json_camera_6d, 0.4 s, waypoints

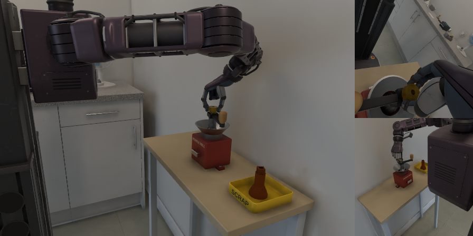R 118 -32 817, -2 96 28, -86 -16 49, 24, tips 12 20 104, 21 57 106, 5 57 105, -9 34 53, -17 33 48. Base. Camera 386, 1 -96 -28
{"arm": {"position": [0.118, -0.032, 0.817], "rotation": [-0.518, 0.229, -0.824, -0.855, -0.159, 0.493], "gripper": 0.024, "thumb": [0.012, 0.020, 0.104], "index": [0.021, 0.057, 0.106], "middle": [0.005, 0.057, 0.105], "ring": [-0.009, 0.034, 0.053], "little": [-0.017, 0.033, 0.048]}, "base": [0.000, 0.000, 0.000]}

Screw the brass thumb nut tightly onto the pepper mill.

{"arm": {"position": [0.118, -0.032, 0.817], "rotation": [-0.981, 0.045, -0.190, -0.195, -0.269, 0.943], "gripper": 0.009, "thumb": [0.014, 0.043, 0.096], "index": [0.018, 0.043, 0.102], "middle": [0.005, 0.046, 0.101], "ring": [-0.009, 0.034, 0.051], "little": [-0.017, 0.033, 0.046]}, "base": [0.000, 0.000, 0.000]}
